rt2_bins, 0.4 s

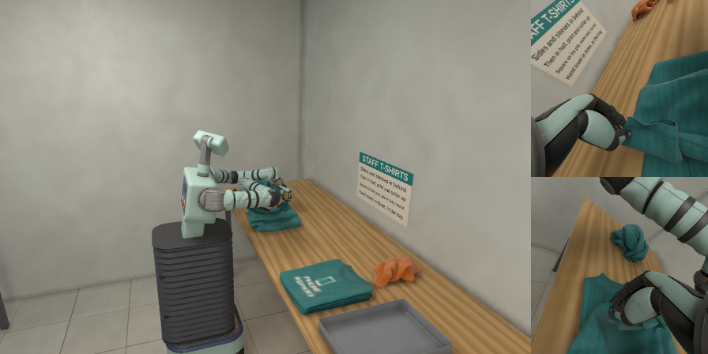R 371 179 96, 0 1 -100, 58 81 1, 0, tips 13 37 102, 18 47 105, 4 46 104. L 606 182 96, 0 0 -100, -82 57 0, 0, tips 15 -34 102, 18 -47 105, 3 -46 104. Base. Camera -139 -1846 960, 27 91 -31, 96 -29 -1

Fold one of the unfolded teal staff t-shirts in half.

0 128 116 169 128 129 124 255 128 128 128 128 128 128 128 128 128 128 116 169 128 128 128 255 128 128 128 128 128 128 128 128 128 128 128 128
